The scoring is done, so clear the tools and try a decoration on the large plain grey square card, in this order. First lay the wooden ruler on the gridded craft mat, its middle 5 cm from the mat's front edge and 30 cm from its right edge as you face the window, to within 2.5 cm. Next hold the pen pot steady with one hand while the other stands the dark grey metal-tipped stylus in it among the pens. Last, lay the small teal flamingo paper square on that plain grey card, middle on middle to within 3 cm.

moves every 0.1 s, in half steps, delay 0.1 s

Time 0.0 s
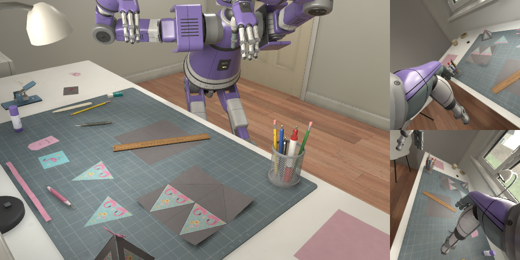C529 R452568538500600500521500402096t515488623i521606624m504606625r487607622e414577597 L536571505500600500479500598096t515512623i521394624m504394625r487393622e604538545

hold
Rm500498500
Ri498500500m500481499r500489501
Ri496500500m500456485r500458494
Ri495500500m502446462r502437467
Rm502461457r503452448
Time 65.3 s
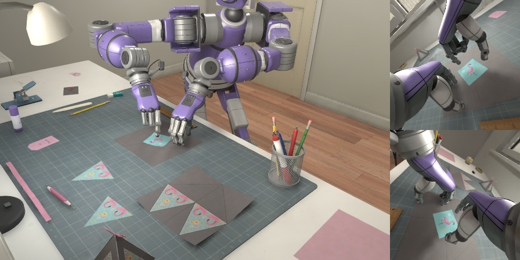C529 R470625486504600502534500406040t515509624i515584625m507544574r490541566e417576570 L493633483499600499557501582052t516487624i521421625m504421625r487420621e577582534

R478436529 L529452512
R483456520 L538444518
R490476511 L542440520t500499500e553462499
R497490504 L542442520
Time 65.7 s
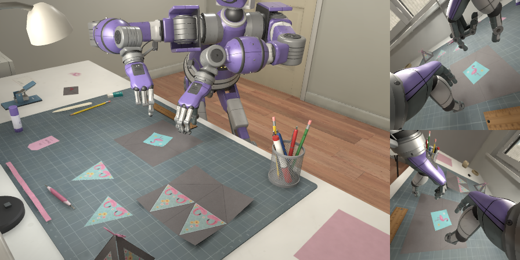C529 R466612492505600502534500406040t515509624i515584625m507544574r490541566e415577576 L499623486499600498557502582051t515487624i521421625m504421625r487420621e584577534

L534452517
L525466512
L513482508
L506492503
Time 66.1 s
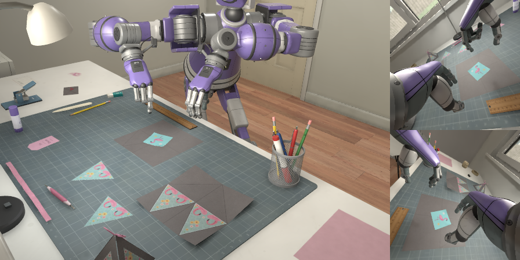C529 R465611492504600502534501406040t515509624i515584625m507544574r490541566e415576576 L506613490499600498557502582050t515486624i521421625m504421625r487420621e593571534

hold
hold
hold
hold
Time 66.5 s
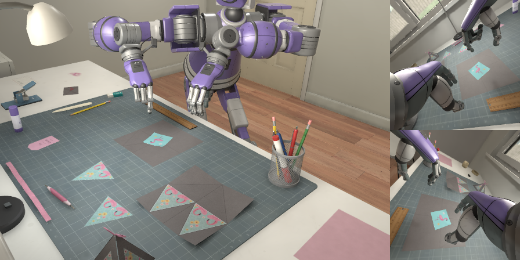C529 R465611492504600502534501406040t515509624i515584625m507544574r490541566e415576576 L507612490499600499557502582050t515486624i521421625m504421625r487420621e593570534

hold
hold
hold
hold
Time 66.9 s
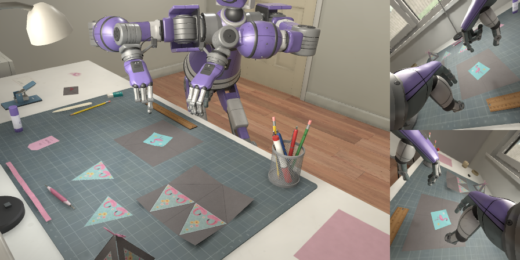C529 R465611492504600502534501406040t515509624i515584625m507544574r490541566e415576576 L507612490499600499557502582050t515486624i521421625m504421625r487420621e593570534

hold
hold
hold
hold
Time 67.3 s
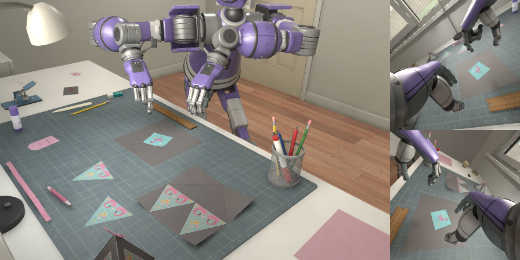C529 R465611492504600502534501406040t515509624i515584625m507544574r490541566e415576576 L507612490499600499557502582050t515486624i521421625m504421625r487420621e593570534

done
